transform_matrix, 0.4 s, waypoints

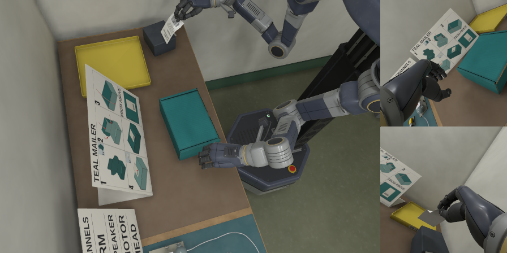R 482 -386 206, 78 10 -62, 61 6 79, 0, tips 14 42 123, 24 51 125, 6 53 125, -10 43 56, -22 42 51. L 528 202 176, 22 -10 -97, -88 41 -24, 33, tips 15 -23 124, 21 -71 125, 4 -71 125, -13 -72 122, -27 -74 109. Base. Camera 735 460 1058, -17 -39 -90, -96 28 6
right matrix: -0.118 0.614 0.780 0.482 0.993 0.064 0.100 -0.386 0.011 0.787 -0.617 0.206; gripper: 0.000; thumb: 0.014 0.042 0.123; index: 0.024 0.051 0.125; middle: 0.006 0.053 0.125; ring: -0.010 0.043 0.056; little: -0.022 0.042 0.051
left matrix: -0.425 -0.879 0.217 0.528 -0.905 0.412 -0.102 0.202 0.000 -0.240 -0.971 0.176; gripper: 0.033; thumb: 0.015 -0.023 0.124; index: 0.021 -0.071 0.125; middle: 0.004 -0.071 0.125; ring: -0.013 -0.072 0.122; little: -0.027 -0.074 0.109
base: 0.000 0.000 0.000

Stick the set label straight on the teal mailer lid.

right matrix: -0.086 0.696 0.713 0.498 0.996 0.057 0.064 -0.291 0.004 0.716 -0.698 0.216; thumb: 0.016 0.054 0.119; index: 0.022 0.044 0.123; middle: 0.006 0.048 0.122; ring: -0.010 0.043 0.055
left matrix: -0.425 -0.879 0.217 0.528 -0.905 0.412 -0.102 0.203 0.000 -0.240 -0.971 0.176
